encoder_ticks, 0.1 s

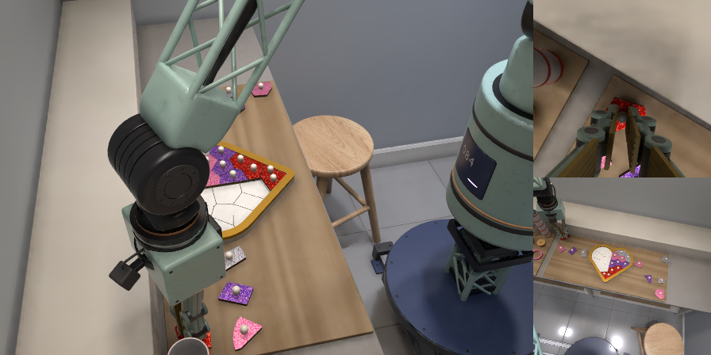R joints -22 47 95 0 38 0, 798 317 62, 0 0 -100, 38 -93 0, 12. Torso joints 78. Base. Camera 772 752 783, -15 -70 -70, -98 22 -1
1793,2577,3129,2046,2483,2051,12,78,0,0,2048

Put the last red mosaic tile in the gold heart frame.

1798,2556,3134,2048,2502,2096,0,78,0,0,2048
